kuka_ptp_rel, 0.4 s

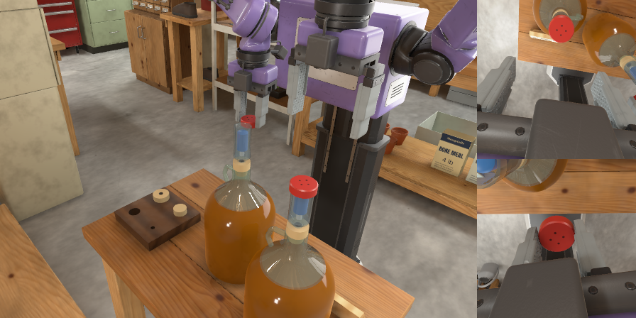R joints 128 18 67 107 97 86 -139, 402 -4 345, 0 0 -100, 18 -98 0, 42. L joints 152 28 31 83 -5 -102 55, 530 253 479, 0 0 -100, 0 -100 0, 94. Torso joints 760. Base. Camera 952 490 692, -62 -59 -52, -70 71 2

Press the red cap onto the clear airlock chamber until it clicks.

R: PTP_REL {A1 0.58, A2 -9.37, A3 0.64, A4 -20.14, A5 1.49, A6 10.09, A7 -13.19}
R: GRIP(31.7)
